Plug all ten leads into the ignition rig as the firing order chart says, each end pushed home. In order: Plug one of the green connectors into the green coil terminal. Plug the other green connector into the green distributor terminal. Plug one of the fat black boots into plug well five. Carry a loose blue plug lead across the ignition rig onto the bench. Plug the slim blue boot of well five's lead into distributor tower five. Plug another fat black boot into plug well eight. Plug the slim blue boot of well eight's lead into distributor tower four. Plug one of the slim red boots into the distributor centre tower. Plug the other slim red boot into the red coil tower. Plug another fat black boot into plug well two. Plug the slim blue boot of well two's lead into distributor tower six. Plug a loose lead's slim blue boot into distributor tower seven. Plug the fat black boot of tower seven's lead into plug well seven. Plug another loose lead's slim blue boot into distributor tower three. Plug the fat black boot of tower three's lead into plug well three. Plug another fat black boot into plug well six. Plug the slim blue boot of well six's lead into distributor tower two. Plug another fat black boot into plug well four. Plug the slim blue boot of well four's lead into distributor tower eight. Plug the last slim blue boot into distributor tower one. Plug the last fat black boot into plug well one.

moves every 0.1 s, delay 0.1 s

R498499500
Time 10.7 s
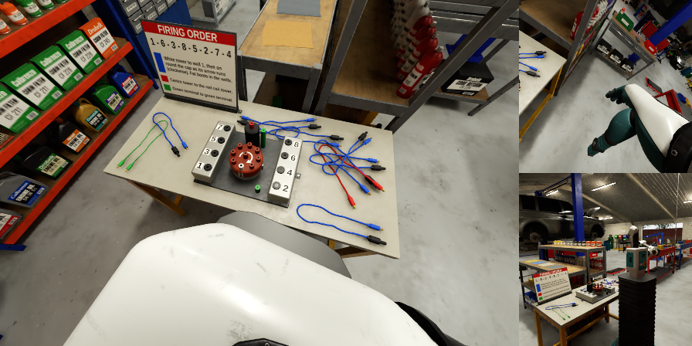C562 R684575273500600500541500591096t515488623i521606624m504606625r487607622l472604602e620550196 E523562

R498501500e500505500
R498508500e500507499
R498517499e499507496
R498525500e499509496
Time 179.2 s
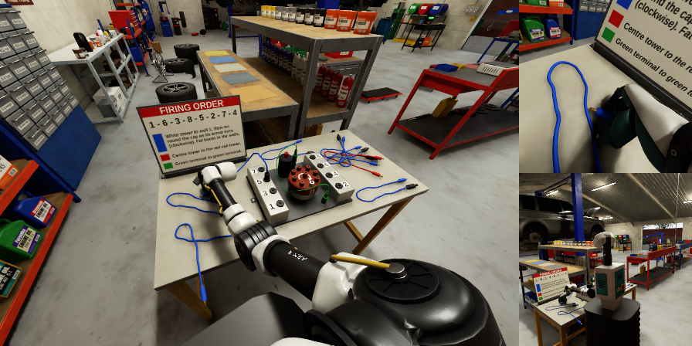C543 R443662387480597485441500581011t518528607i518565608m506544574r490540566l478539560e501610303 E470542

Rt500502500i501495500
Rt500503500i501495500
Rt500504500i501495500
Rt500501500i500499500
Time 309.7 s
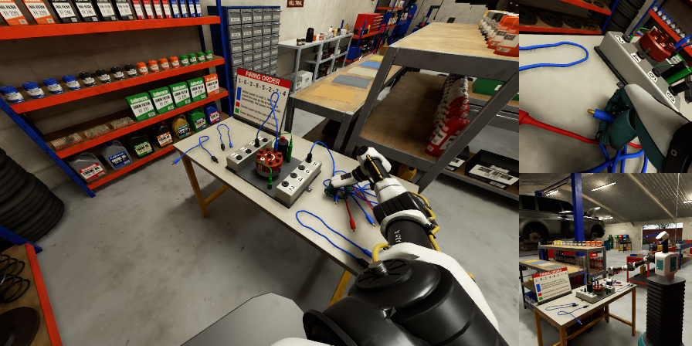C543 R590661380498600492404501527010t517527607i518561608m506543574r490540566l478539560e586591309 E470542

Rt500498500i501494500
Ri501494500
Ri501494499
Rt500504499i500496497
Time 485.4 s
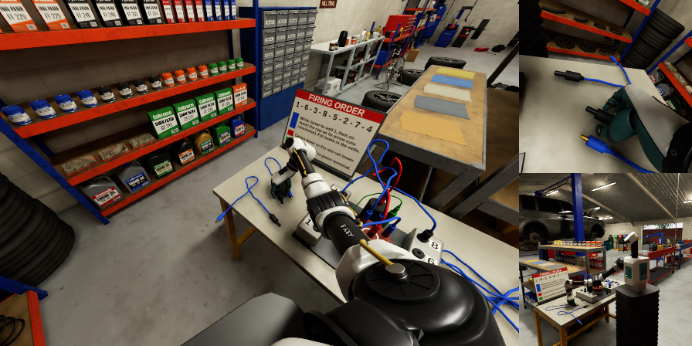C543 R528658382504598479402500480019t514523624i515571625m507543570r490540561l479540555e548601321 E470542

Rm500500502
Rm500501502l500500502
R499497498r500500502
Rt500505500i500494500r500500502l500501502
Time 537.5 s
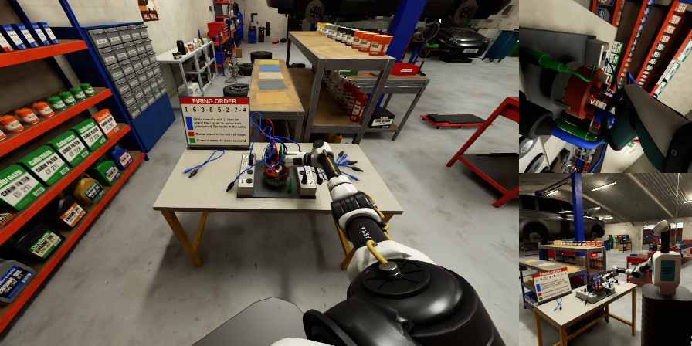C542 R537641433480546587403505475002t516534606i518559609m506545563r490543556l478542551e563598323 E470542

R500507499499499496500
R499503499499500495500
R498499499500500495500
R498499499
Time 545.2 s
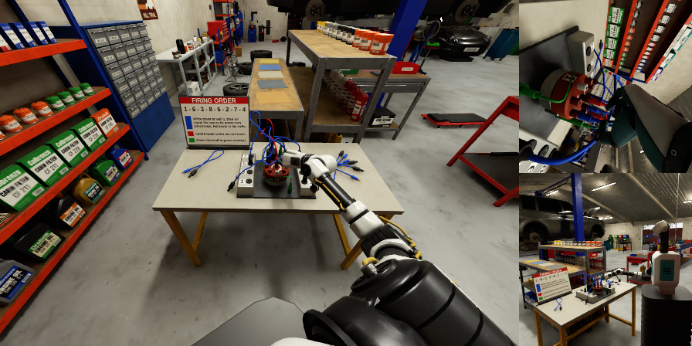C542 R536629417505547588400500506011t517528605i518565606m506543573r490540565l479539560e583607298 E470542

R498491492r500500501l500500501
Ri499505502
Rt500498501
hold
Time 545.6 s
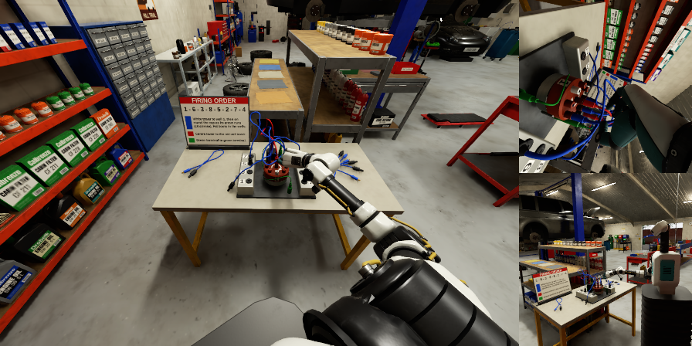C542 R536626414505547588400500506015t517526606i517568607m506543574r490540566l479539560e586606297 E470542

hold
R500492497499502500500t499495500i499505500
R500486494497505500500
R501484489495509500500
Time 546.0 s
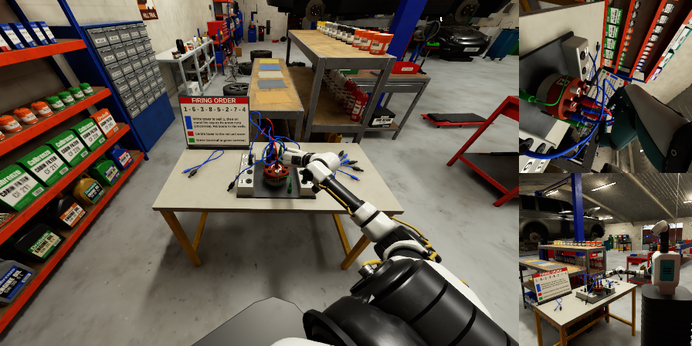C542 R536623413507549587400500509020t517522606i517572608m506543574r490540566l479539560e586605296 E470542

R501486485494512501500t500498500
R501486483493515502500
R501486483493516502500
R501487483493516501500
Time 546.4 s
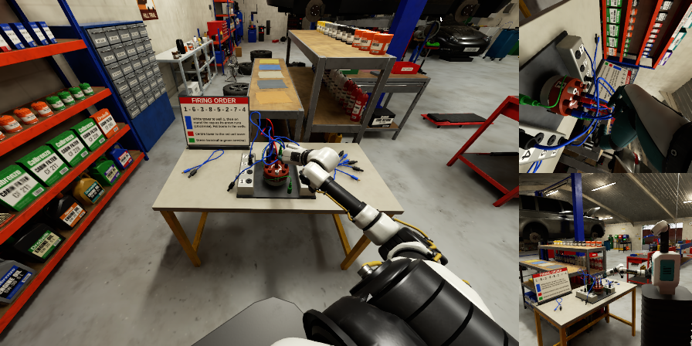C542 R538619406522557579404499527022t517520606i516573608m506543574r490540566l479539560e588605295 E470542

R501487483494515501500
R501489486496512501500
R501491490497509501500
R500495494
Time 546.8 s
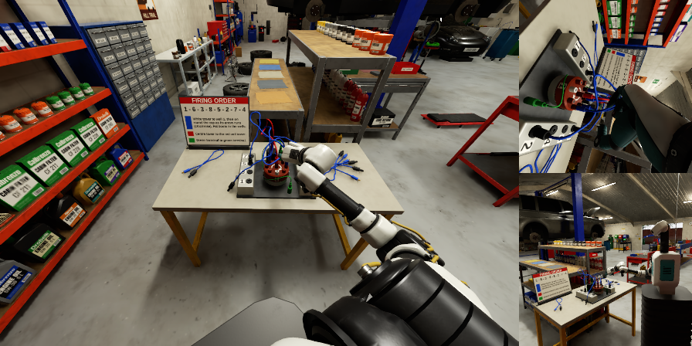C542 R539615401534563570410500544023t517520606i516573608m506543574r490540566l479539560e586607295 E470542

R499497498500502500500
hold
hold
hold
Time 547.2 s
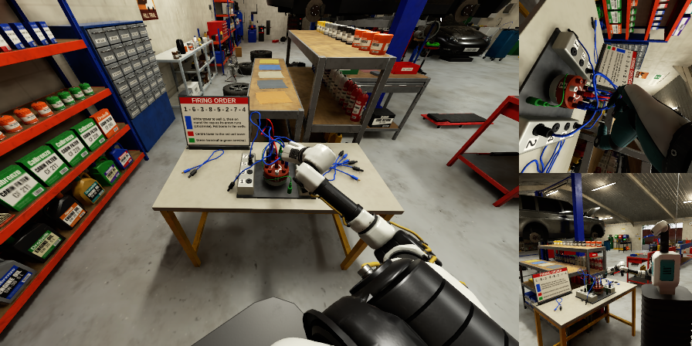C542 R539615400535563570411500545023t517520606i516573608m506543574r490540566l479539560e586607295 E470542

hold
hold
R498499499
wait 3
Rt500500501i500501502
Rt501495508i499508510
Rt502484516i498520516
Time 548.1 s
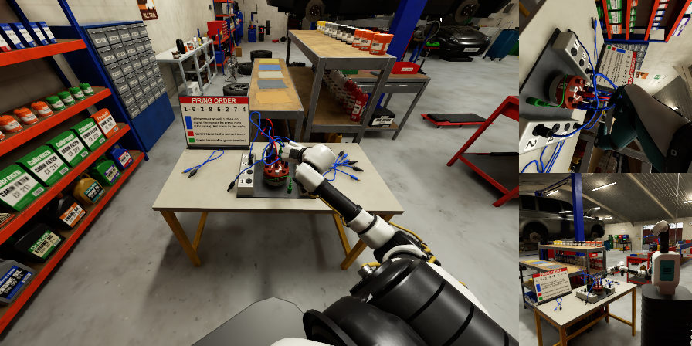C542 R539615400535563570411500545025t517519608i516576611m506543574r490540566l479539560e585608294 E470542

Rt501474516i499526514
Rt498473508i500520506
Ri501511500
Ri501504499
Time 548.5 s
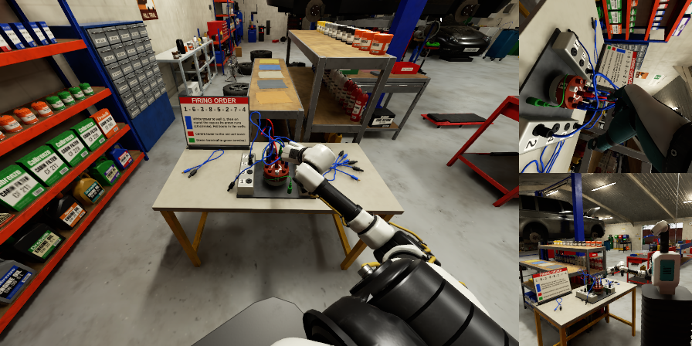C542 R539615400535563570411500545067t516490623i515601625m506543574r490540566l479539560e585608294 E470542

hold
Rt499499500
hold
hold
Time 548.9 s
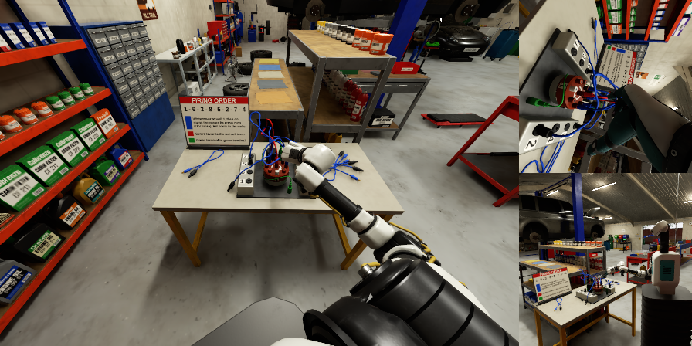C542 R539615400535563570411500545072t515487623i516605624m506543574r490540566l479539560e585608294 E470542

hold
B502500502
B507500506
B515500513
B523501520
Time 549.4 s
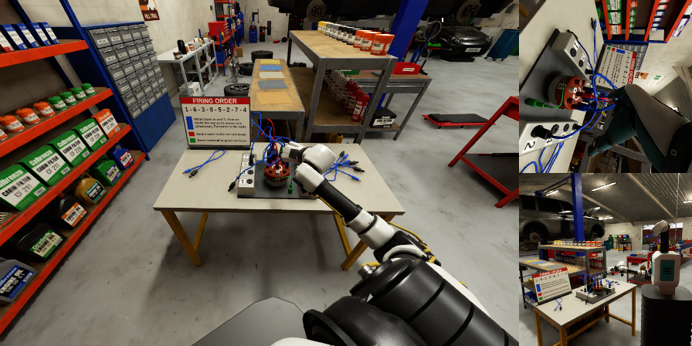C542 R539614401535563570411499545071t515488623i516605624m506543574r490540566l479539560e584608297 E470542

R496501504499500500500 B531502527
B537502532
B542502536
B546503540
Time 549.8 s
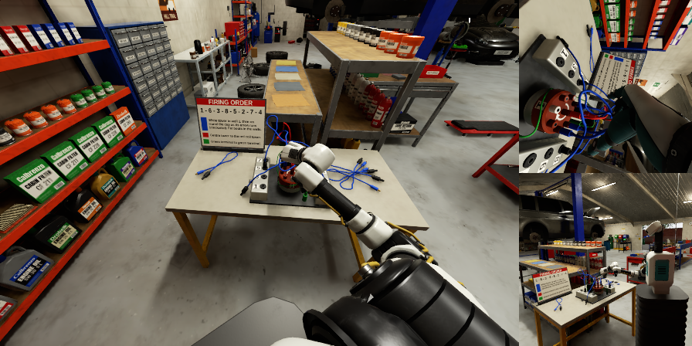C542 R539615401535563569411499545071t515488623i516605624m506543574r490540566l479539560e582608298 E470542

B548503542
B548503542
B548503542
B546503540
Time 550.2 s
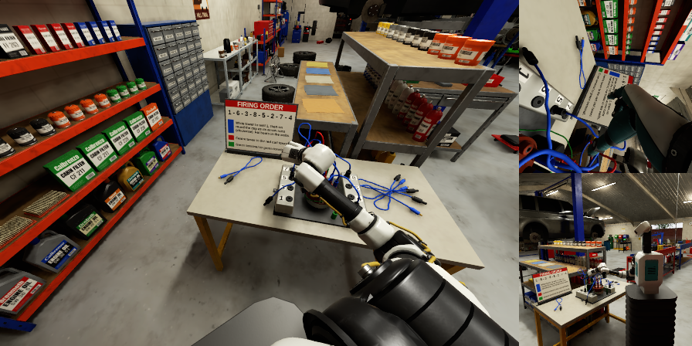C542 R539615400535563569411500545071t515488623i516605624m506543574r490540566l479539560e583608298 E470542

B543503538
B538502533
B531501527
B524501521
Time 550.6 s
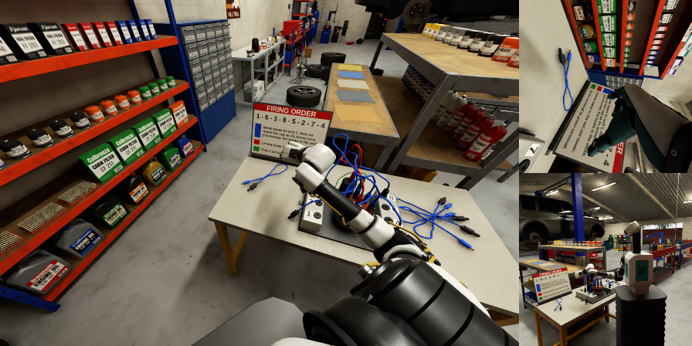C542 R539615400535563569411500545071t515488623i516605624m506543574r490540566l479539560e585607295 E470542

B517501515
B509501508
hold
hold
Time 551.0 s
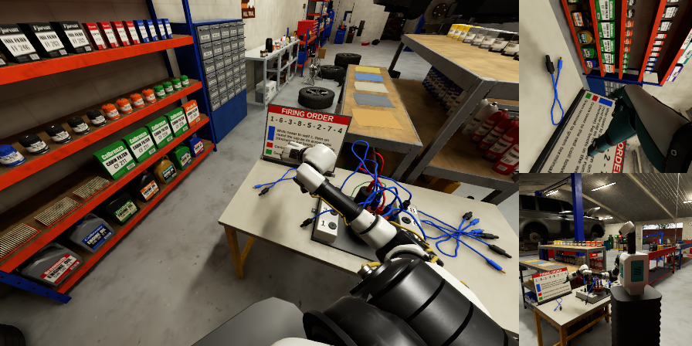C542 R539615399535563569411500545071t515488623i516605624m506543574r490540566l479539560e587607293 E470542

hold
hold
hold
hold
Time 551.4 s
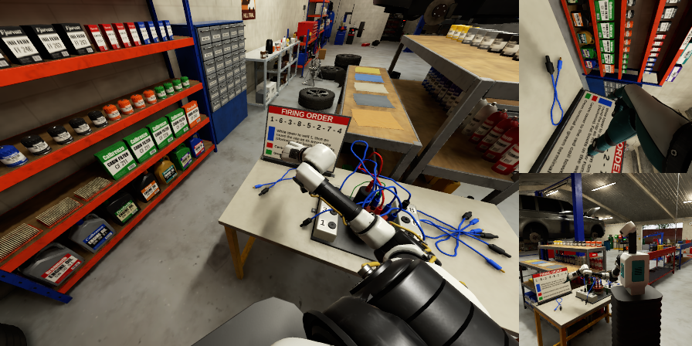C542 R539615400535563569411499545071t515488623i516605624m506543574r490540566l479539560e585607295 E470542

hold
hold
R499498498t500501500i499499500
R499495496499503502500t500512501i499489501
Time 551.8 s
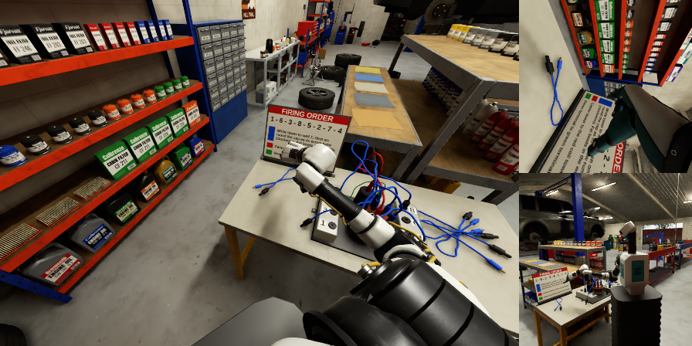C542 R539615400535563569411500545071t515488623i516605624m506543574r490540566l479539560e586607295 E470542

R500493492498507504500
R500497488496512506500t500515501i500485501
R501503484495515507500t500513500i500487500
R501506482495517508500t500513500i500487500
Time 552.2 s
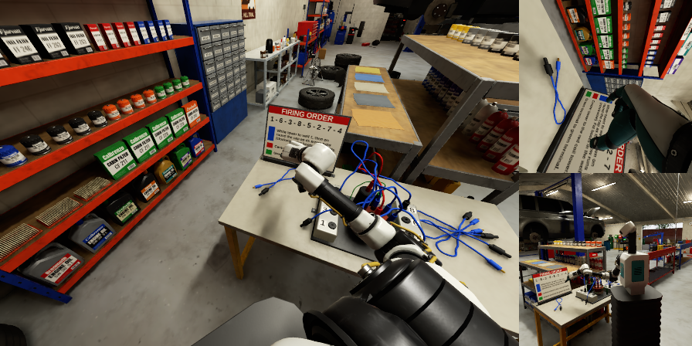C542 R539614396538568562417496556049t515502624i515591625m506543574r490540566l479539560e584609294 E470542

R501506481496517508500t500513500i500488500
R501507481496518507500t500512500i500489500
R501507480495518507500t500510499i501489499m500500499r500500499l500500499
R501506481495517508500t500501500i500496500m500501500r499500500
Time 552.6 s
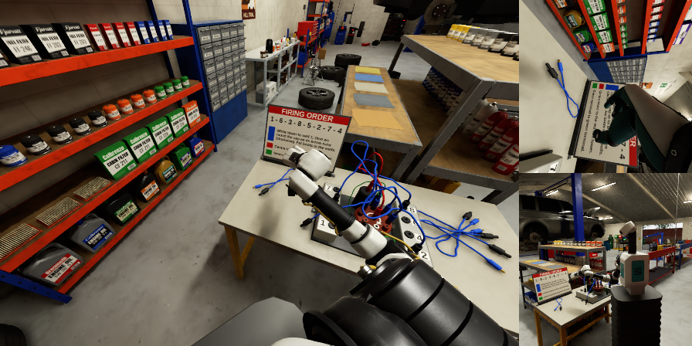C542 R541618388544576548434491574026t515518624i515575625m506543574r490540566l479539560e578616290 E470542

R501505481495517508500t500501500r500500501
R502507481495518507500t501512498i501486497m500500499r500500499l501500499
R501508482495518507500t500501500i500501500m500500501r501500500l501500500
R501509482495518507500
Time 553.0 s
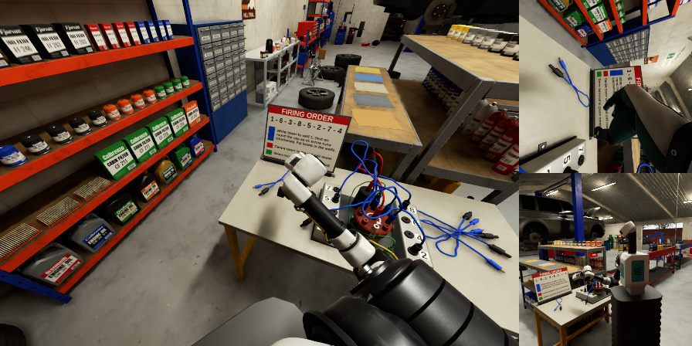C542 R542621380544584532455490589014t515525623i516566624m506544573r490540566l479539559e571622288 E470542

R501508482496517508500m500500501l500500501
R502508481496517508500
R504507480495517507500
R506506479495518507500
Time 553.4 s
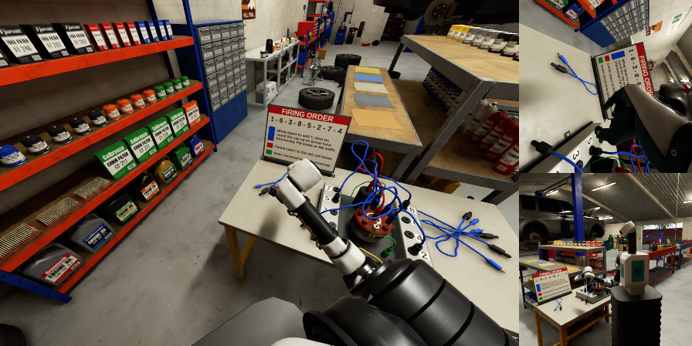C542 R542626372540590516479492597023t515520624i515574625m506544575r491540566l479539560e567625285 E470542

R508505479495518507500
R510509477495518506500
R511514478496517505500
R509519483497512503500
